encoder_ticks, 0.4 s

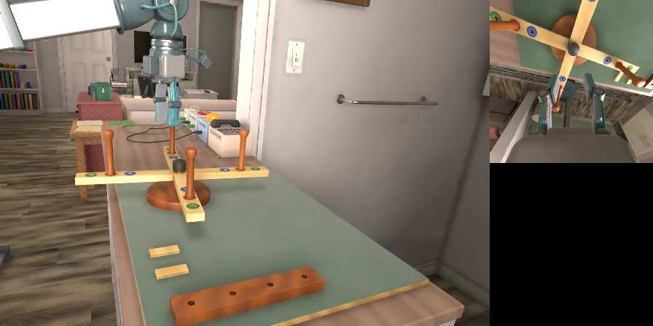R joints -4 104 142 142 0 -104 168, 770 54 206, 0 0 -100, 29 -96 0, 43. Torso joints 616. Camera 623 -685 353, 40 86 -31, 91 -40 7
1999,3230,142,142,2048,866,3956,43,616

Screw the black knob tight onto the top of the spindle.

done
